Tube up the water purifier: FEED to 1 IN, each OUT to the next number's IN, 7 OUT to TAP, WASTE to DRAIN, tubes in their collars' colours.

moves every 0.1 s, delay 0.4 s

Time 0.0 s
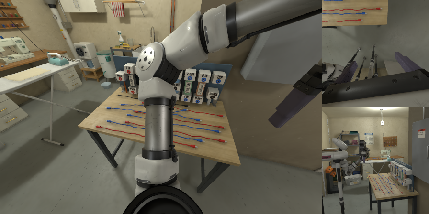C541 R570543278499600500600501495110e500528313

hold
B502502499
B505507496
B511514492
B517521488
B523528484
B527533481
B531537479
B533540477
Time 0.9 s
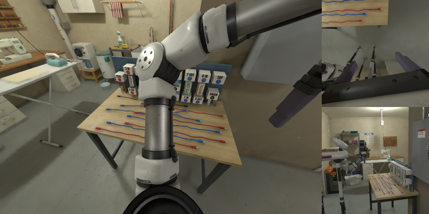C541 R570543278499600500600501495110e499528313

B535542476
B535542476
B534541476
B531538478
B528535480
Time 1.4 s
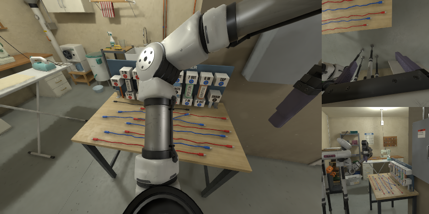C541 R570543278499600500600501495110e501528311

B525530483
B520525485
B515518489
B509511494
hold
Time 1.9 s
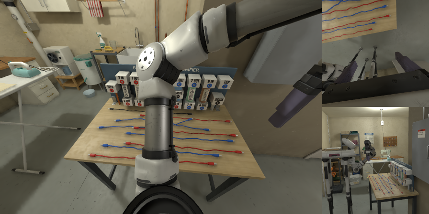C541 R570543278499600500600501495110e500528312

hold
hold
hold
hold
hold
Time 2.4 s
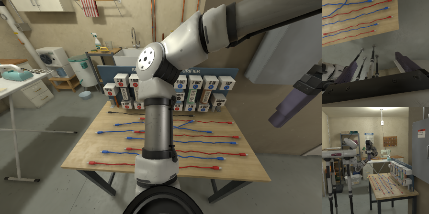C541 R570543278499600500600501495110e500528313

R501500499499500500500
R501502496497499499500
R502503493495497498500
R504504490493496497500e494501501
R506505486490494497500e492501500
R507505482487493496500e490503501
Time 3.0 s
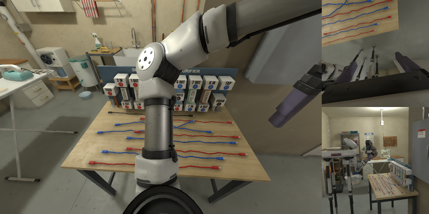C541 R570543278499600500600501495110e500528313

R507504479484491496500e489505502
R508502476481489496500e487505503
R509499473478487496500e485506503
R511495472475485496500e484507504
R512491472472482497500e482509503
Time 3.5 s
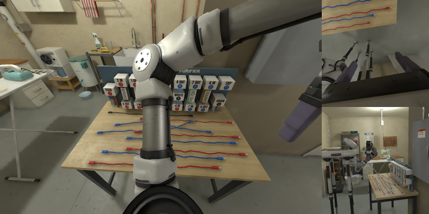C541 R572545272505599486600496503110e497529314

R514485472470480498500e481509503
R515479474467478500500e480510502
R517473479464476501500e478510502
R519468487461475503500e476511501
R521463496458473504500e475511500
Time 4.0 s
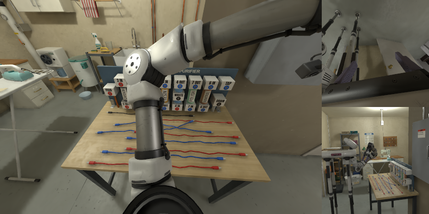C541 R577545260517588455596495526110e489532315

R523460506456472506500e475512499
R523459518455471508500e474512498
R522461532453471509500e474513497
R521466545451471509500e473513496
R519473557449471510500e473512494
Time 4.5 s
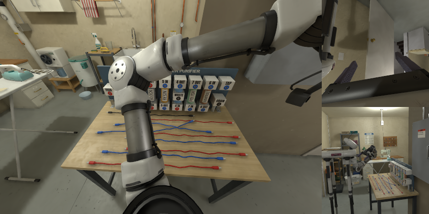C541 R586531249545545423574530560110e478537316

R515483567449471511500
R509494575449471511500
R502506581449471510500
R495520583449471510500
R487533581450471509500
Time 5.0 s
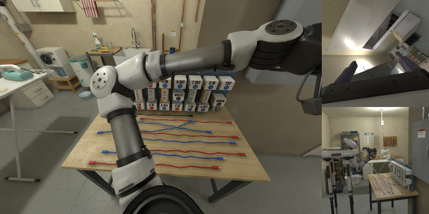C541 R598512267580494440535585538110e465542314

R479543575452471509500e477512489
R472552569454471509500e478511488
R466559560456472508500e479510487
R461564550458472508500e480508486
R456567540460473508500e481506485
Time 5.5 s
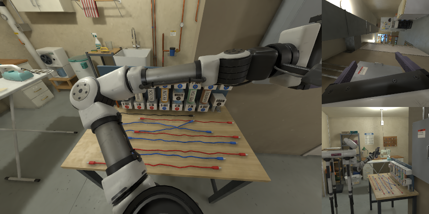C541 R598518307599483501516592464110e452549309

R451570531462473508500e482505484
R447571523464473509500e483503483
R446568513467473509500
R448562505470475509500
R451554498474477508500
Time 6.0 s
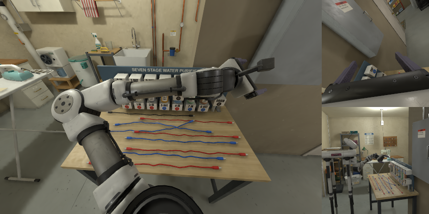C541 R580548336585518549536547420110e441554302

R456546494478480507500e490502487
R462537491482483506500e492503490
R469529490485486505500e494502492
R476522491488489505500e496499494
R483516493492493504500
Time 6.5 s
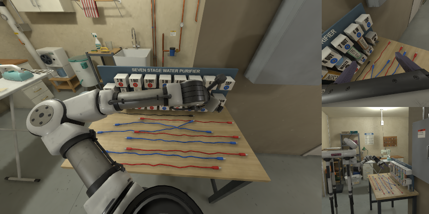C541 R556578342557557559566512425110e433556294

R491509497495496502500
R496503499
hold
hold
hold
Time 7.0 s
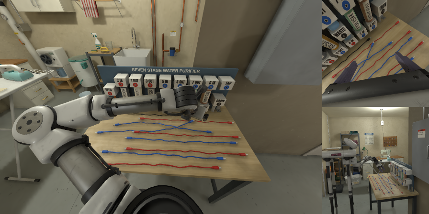C541 R538595337535578552583500444110e429557289

hold
R507500491500500500460
R514502483500501500460
R526505484499507501460
R534509493498513502460
R536514503497517503460e523503530
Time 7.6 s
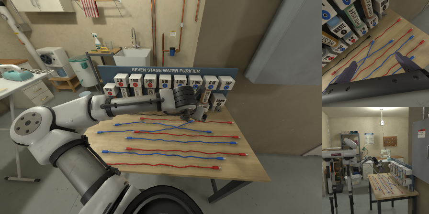C541 R538596337534579551584500445110e429557289

R533518509497518503460
R528520514498519503462
R525522517498519502500
R523523518498519503500
R521524517498519503500
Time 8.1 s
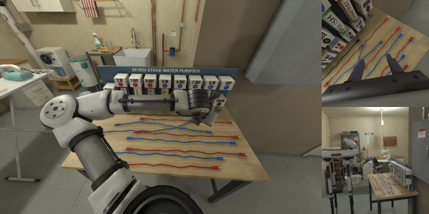C541 R552600333540581542572500431054e437556299

R520526517498519503500e518519519
R518528516498519503500
R517529516499519504500
R516529515500519504500
R515530514500519504500
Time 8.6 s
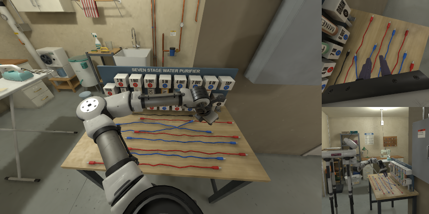C541 R564612341547585524545500411023e447566312

R514531512500519504500e523518514
R514532511500519504500e523519513
R512532510500519504500e523518512
R510528506500514503500e520515509
R507521503501509502500e512511505
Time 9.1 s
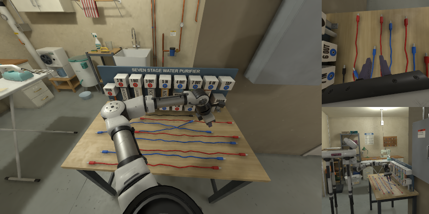C541 R572625348547588508516500401023e458577320

R503510501e505504502
R500503501500501500500
hold
R500500500500500500500
R501501500
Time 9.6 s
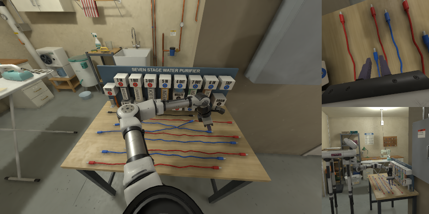C541 R578640352542591495488500401023e468585325

R504506499500501500500
R506511498500502500500
R505517498
R503520499
R501518500
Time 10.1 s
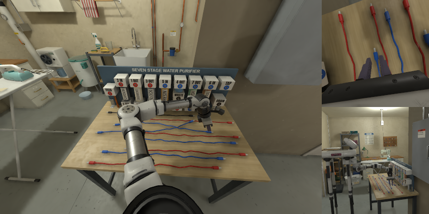C541 R578641352542591495487500401023e468586326

R500513500
R500507500
hold
hold
R500502500500501500477
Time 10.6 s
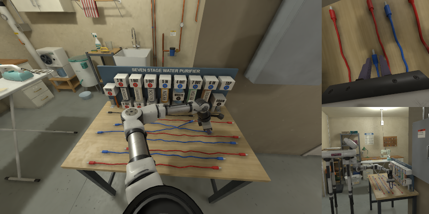C541 R580649352542591494486500401023e470590326

hold
R500502500500500500500
hold
hold
R500502501
hold
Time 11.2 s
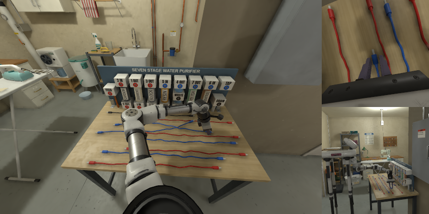C541 R580650352542591494485500401023e470591326

hold
R499498502500499500500e499495500
R498490502500497500500e498490500
R497483502500492500500
R497482502500487500500
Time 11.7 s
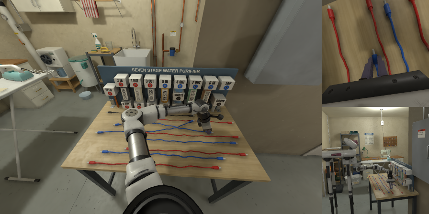C541 R580650352542591494485500401013e470591326

R497485502500483500500
R498486503500481500500
R498486503500481500500e495483498
R498486504500481500500e498481499
R499487505500481500500
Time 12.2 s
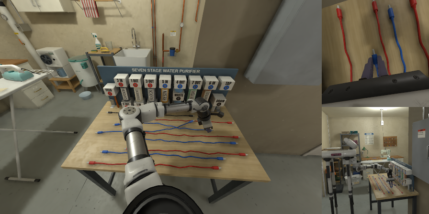C541 R579645352542591498496500400013e469587326

R501486507500481500500
R502489508500481500500
R502490510500481500500
R501492512500481500500
R501493513500481500500e509487502
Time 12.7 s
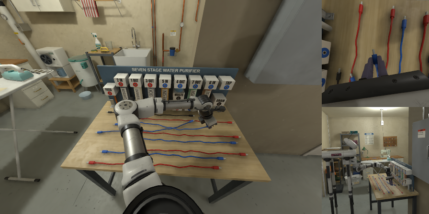C541 R578638354541591512529500404013e467579325

R501495514500481500500
R501496515500480500500
R501498515500481500500
R501500515501481500500
R500502514501481500500
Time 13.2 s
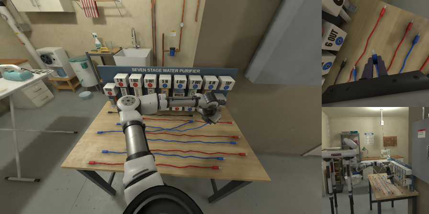C541 R579633360534591525559500419013e471573326

R500504513500481500500e515496504
R500506513500481500500e516497504
R500508512500481500500e517499504
R500509512500481500500e517502504
R499507512500481500500e518502504
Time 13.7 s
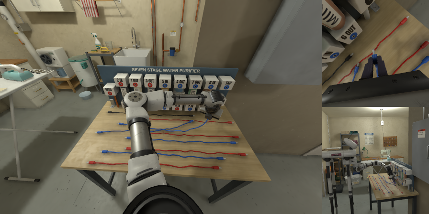C541 R579632367525590535581500441013e477571328

R499507513500481500500e518504504
R499507514500482500500e516504503
R500507518500486500500e517504503
R501506521
R501504518
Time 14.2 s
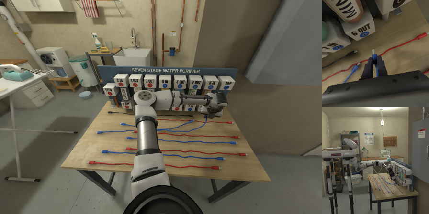C541 R579636374511590541597500474013e486571330

R501502509
R500500503
R500500500
hold
hold
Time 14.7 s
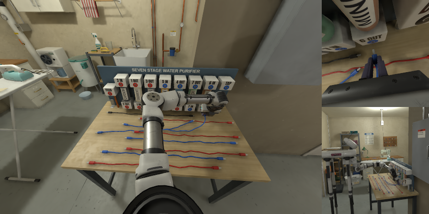C541 R579639382502591542600500494013e492574331

hold
R502499505
R503498511
R503500512
R502502510
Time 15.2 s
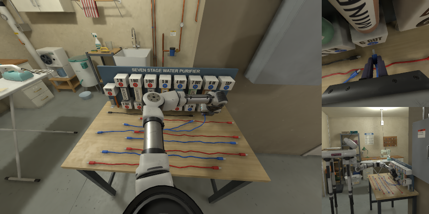C541 R579639383503590542600500493013e493574331

R501502508500499500500
R500500507
hold
hold
hold
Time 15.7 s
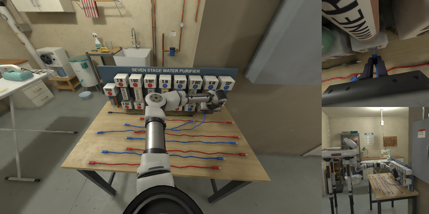C541 R580640388503591542600500493013e495575331

R499501508501501499500
R499501514502501499500e501499500
R498502514503500500500
R497502514504499500500
R497502514
R496502514503500500500
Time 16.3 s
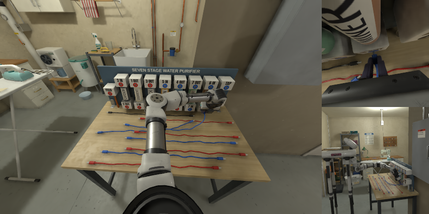C541 R580639389503591542600500494013e496576332

R495502516504500500500
hold
R497502510503499500500
R500501503501499500500
R500501501500499500500
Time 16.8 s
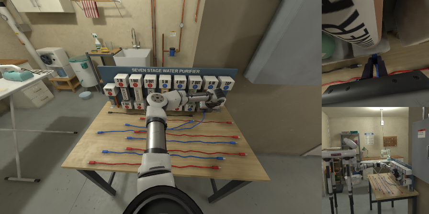C541 R580640392503590543600500493013e496575332

R500500500
R500500500
hold
hold
hold
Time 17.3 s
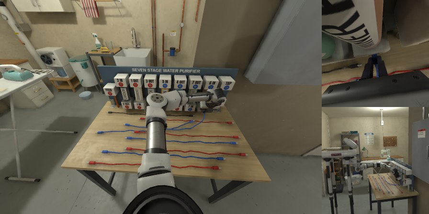C541 R581639391503590543600500493013e496575331

hold
R501500499
hold
hold
R501500499499500500510
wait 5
R499496497
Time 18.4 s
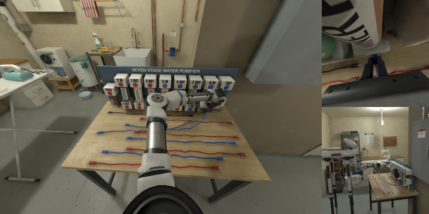C541 R581639391502591542600500494013e496575331

R497487492
R489476485500497500500e487482497
R478467480500492500500e478474494
R466467479500488500500e471475492
R456473481500486500500e465479490
